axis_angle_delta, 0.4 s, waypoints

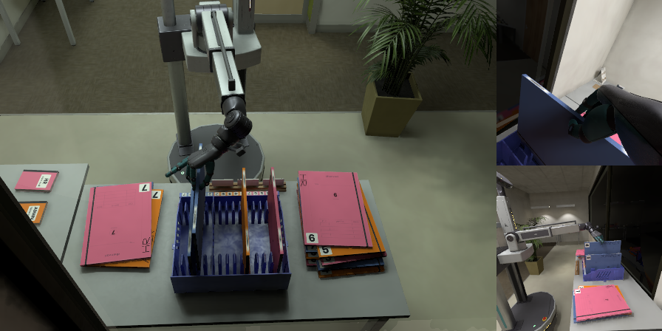R 876 -182 367, 36 -20 -91, 7 -97 23, 3, tips 22 42 120, 22 63 123, 3 57 124, -18 142 93, -38 120 82. Base. Camera 1646 -231 1359, -63 17 -76, 22 97 3

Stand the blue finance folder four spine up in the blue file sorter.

position: 1.3 -0.2 -6.9; rotation: 0.64 0.76 -0.09 0.1; gripper: 0.0; thumb: 0.0 1.7 -0.9; index: -0.1 -1.0 -0.3; middle: 0.1 -0.8 -0.4; ring: 0.0 0.0 0.0; little: 0.0 0.0 0.0
base: 0.0 0.0 0.0
